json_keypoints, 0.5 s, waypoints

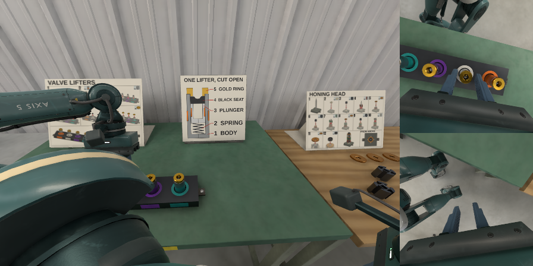R 289 -100 66, 0 1 -100, 99 -17 0, 30. L 126 381 87, -25 -24 -94, -70 71 0, 40. Base. Head 42 33. Camera 96 59 385, 62 56 -54, 67 -74 0
{"right": {"points": [288.9, -100.9, 186.0, 264.7, -95.6, 65.9, 313.8, -104.0, 66.0]}, "left": {"points": [155.2, 409.7, 199.6, 104.5, 402.5, 86.9, 146.8, 359.6, 86.7]}, "base": [0.0, 0.0, 0.000], "head": [0.731, 0.576]}

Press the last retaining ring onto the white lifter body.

{"right": {"points": [288.9, -100.8, 185.7, 264.7, -95.5, 65.7, 313.8, -104.0, 65.8]}, "left": {"points": [155.8, 410.3, 232.2, 105.1, 403.1, 119.6, 147.4, 360.2, 119.4]}, "base": [-0.1, -0.1, 0.000]}
